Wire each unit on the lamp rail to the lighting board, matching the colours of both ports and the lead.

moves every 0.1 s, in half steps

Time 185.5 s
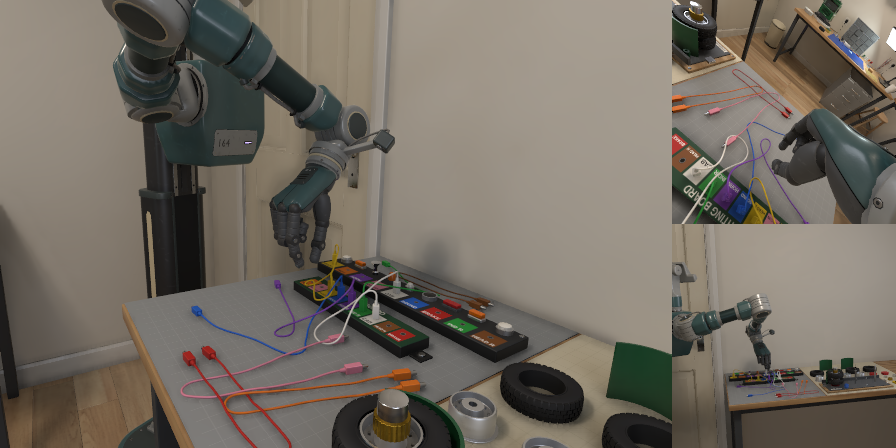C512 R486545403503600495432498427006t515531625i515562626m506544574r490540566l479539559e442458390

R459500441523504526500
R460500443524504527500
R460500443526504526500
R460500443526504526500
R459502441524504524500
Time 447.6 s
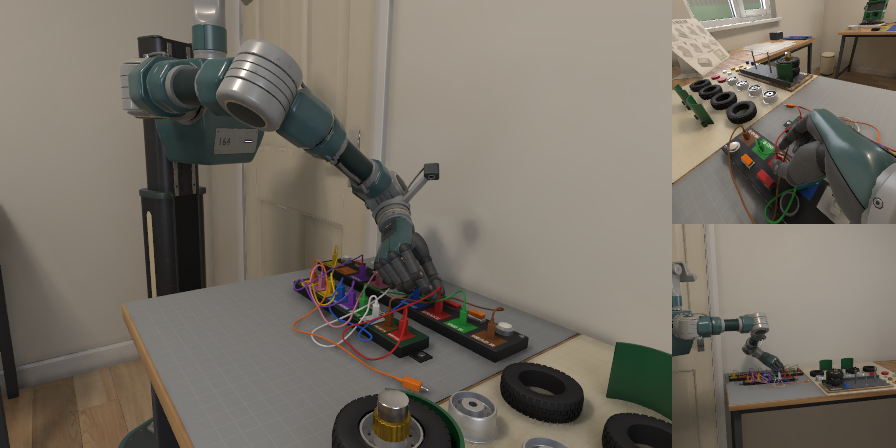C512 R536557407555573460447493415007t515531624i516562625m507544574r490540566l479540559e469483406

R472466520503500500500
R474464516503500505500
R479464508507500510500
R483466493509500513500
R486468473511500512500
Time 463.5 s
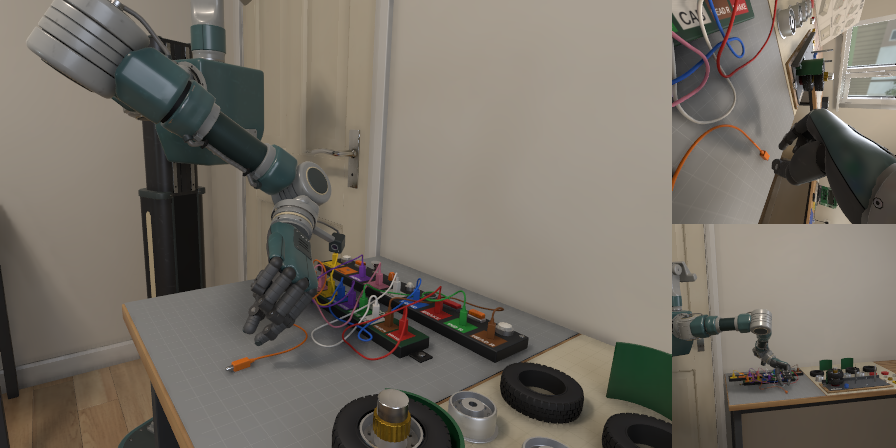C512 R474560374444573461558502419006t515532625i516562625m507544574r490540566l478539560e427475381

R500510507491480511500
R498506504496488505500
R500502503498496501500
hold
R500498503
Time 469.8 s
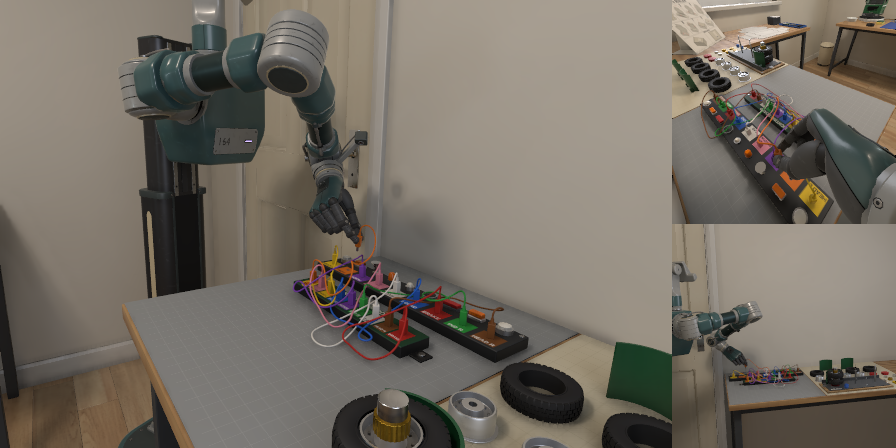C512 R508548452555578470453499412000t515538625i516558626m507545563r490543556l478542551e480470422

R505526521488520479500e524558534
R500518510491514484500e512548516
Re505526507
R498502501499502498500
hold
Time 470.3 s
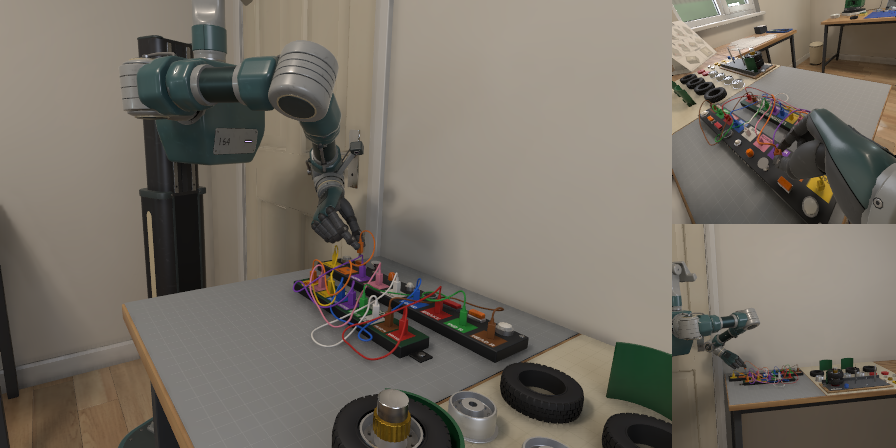C512 R509551454559571461445499416000t515538625i516558626m507545563r490543556l478542551e483479427

hold
R487508509497500502500e505504511
R474516516495500503500e511508526
R473522517492500503500e513510530
R478524513494500502500e510514525
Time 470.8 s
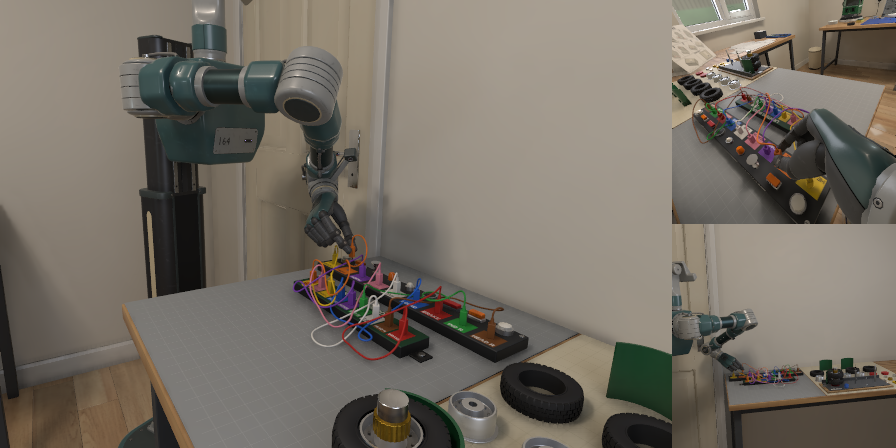C512 R504555456557571458446495416000t515538625i516558626m507545563r490543556l478542551e485481432

R487524509
R495518503
R498514501t503510497
R498510501
R498508501
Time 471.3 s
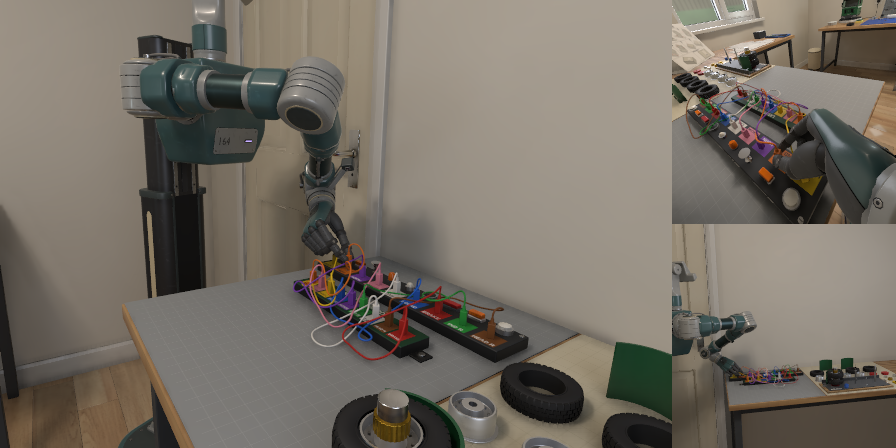C512 R503559457557571458446494416000t517538625i516558626m507545563r490543556l478542551e486484434

R500508503
R500506503e499510498
R501506502t499511496i501488496e498514497
R500506500t499513495i502486495e499506498
Rt499515495i502484494e499504498
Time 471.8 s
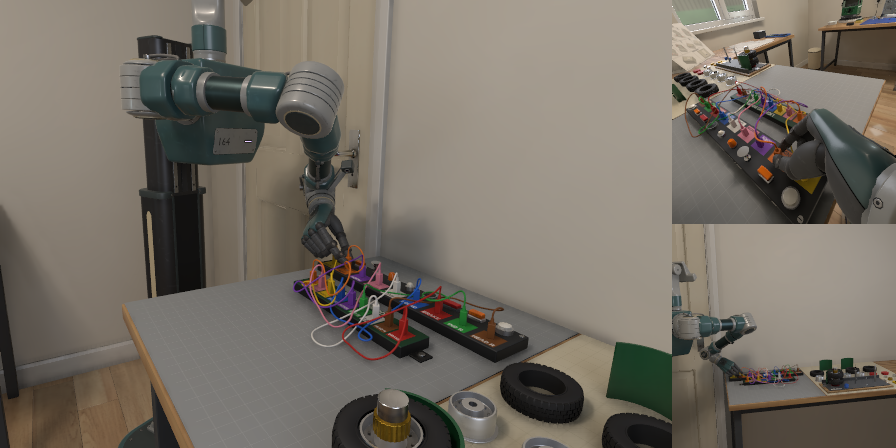C512 R503560457557570458446494416000t516538625i516558626m507545563r490543556l478542551e486486434

R500504503t500517494i503483493
Rt501518493i503481492
Rt501520492i504480492
hold
hold
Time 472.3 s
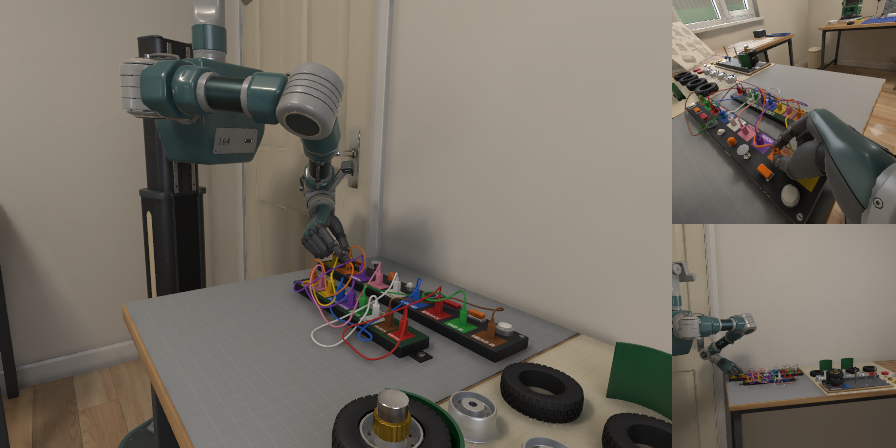C512 R503561457557571458446495416000t516539624i524557626m507545563r490543556l478542551e486486434

hold
hold
hold
R498498497
Rt500517494i494484493
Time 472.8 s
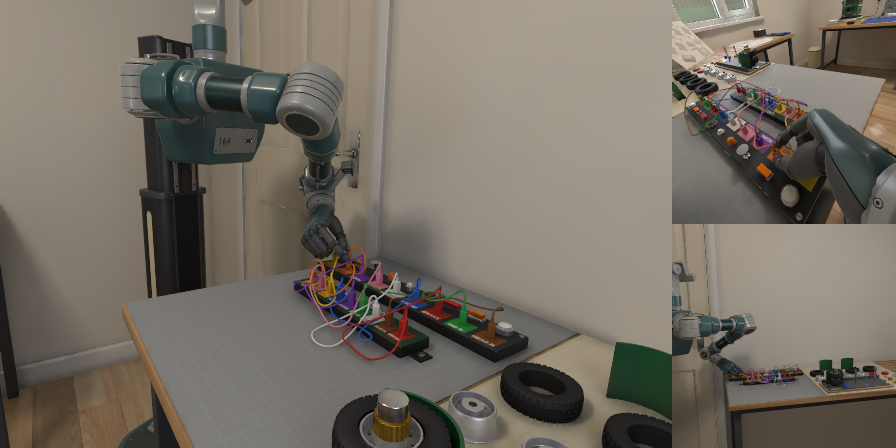C512 R503561457557571459446495416000t516539624i525557626m507545563r490543556l478542551e486486434

R497498495t500515495i493486494
R497500495498502501500t501513496i496486495
Rt502512496i500486495
Ri501487496
Rt500512496
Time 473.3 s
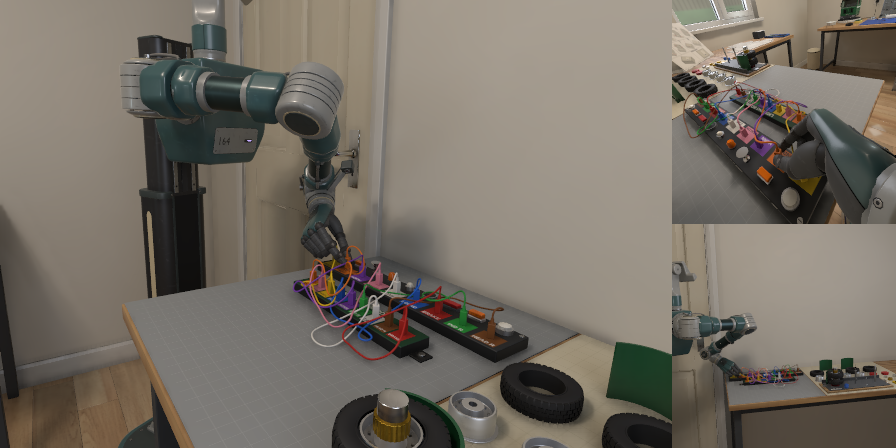C512 R503561456557571458445494417000t516539625i516558626m507545563r490543556l478542551e486486433

Rt500511497i502488496
hold
hold
R500504503t501517493i503482493m500500501
R502506503498498501500t503525489i505474489
R502508503t502526489i505473488
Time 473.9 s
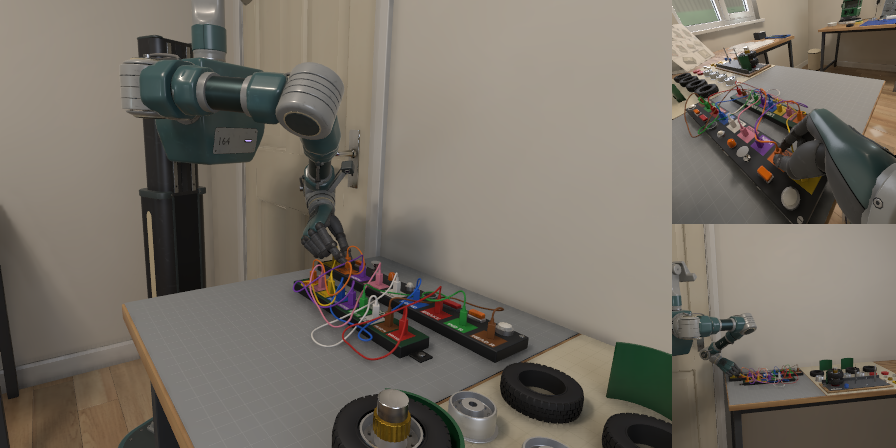C512 R503561456557570457445494416000t516539624i516558626m507545563r490543556l478542551e486486434

R500510503t502525489
R500512503500500500500m500500499
R501512502
R500512503
hold
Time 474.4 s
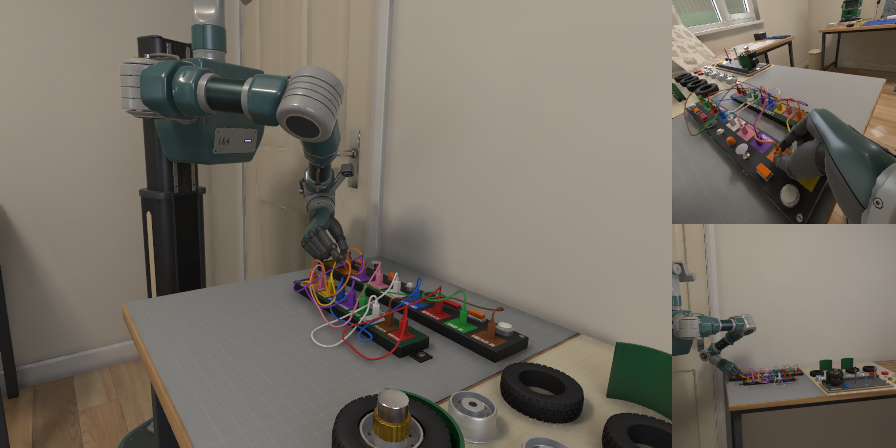C512 R503562457557570457446493416000t516540624i516558626m507545563r490543556l478542551e486487435

R498502501
R500498500
hold
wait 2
Rt502521491i504476490m500500501
Rt501506497i501491496m499501503r500498503l500500502
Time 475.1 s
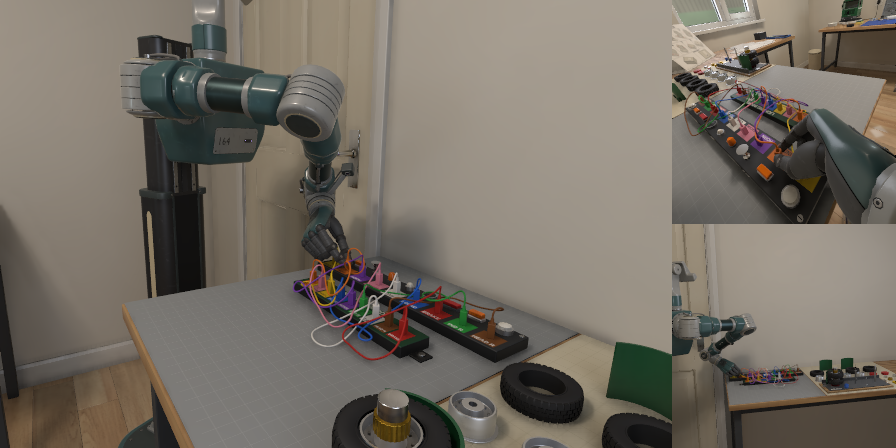C512 R503562457557570457446493416000t515539624i516558626m507545563r490543556l478542551e486487434

Rt500488500i500508499m499500506r500499505l501497505
Rt500482500i499514499m500499506r500498506l501497507
Rt500481500i499515499m500499504
Rt500490500i500508500m500500502r500500502l500500504
R500498503i500502500m500500502r500500502
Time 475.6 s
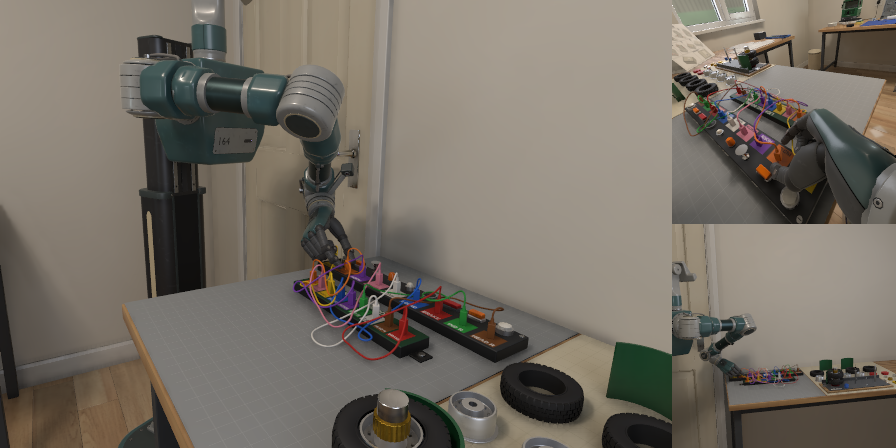C512 R503562456557570457446493416018t516525623i515573625m506545570r490541563l478539559e486487434

Rt499493501m500499505r500500502
Rt499493501m500499504r500500502
R500496503t499492501m500500502r500500502
R495486506t499492501e502486503
R486472512t499492501e505472511
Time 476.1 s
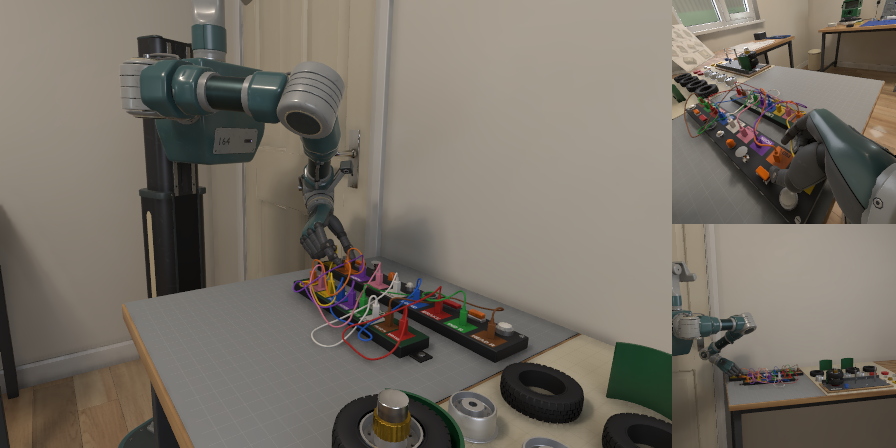C512 R502560457557570458446493416024t515519624i515573625m506544574r490540566l478539560e486486434

R478460518503498500500e506460508
R472452520504496502500t500502500
R474448516506490508500t501504500e496454491
R481446508509484516500e488450472
R492444503511480519500e479456456
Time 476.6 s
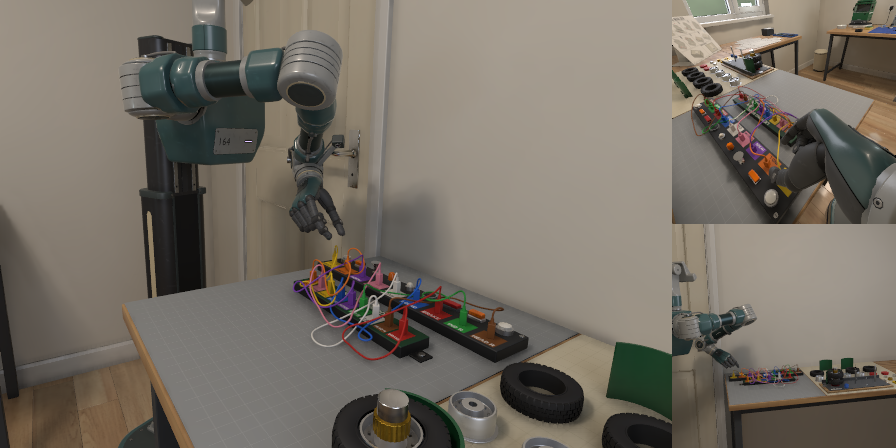C512 R497547461554577467454495411023t515520625i515573625m506544574r490540566l478539560e486474433

R504444495512478521500t500501500e472446449
R514444488511476522500e466422458
R521446485509476520500e460410464
R524450486509476520500e456420465
R524454486508476521500
